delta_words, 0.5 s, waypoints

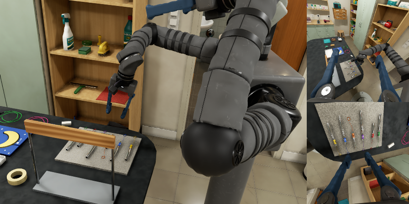R -109 605 964, -20 98 8, -96 -21 18, 46. L 53 141 742, -67 36 65, 70 1 72, 124. Camera 740, 4 49 87, 100 -7 0

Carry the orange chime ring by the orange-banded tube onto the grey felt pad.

done
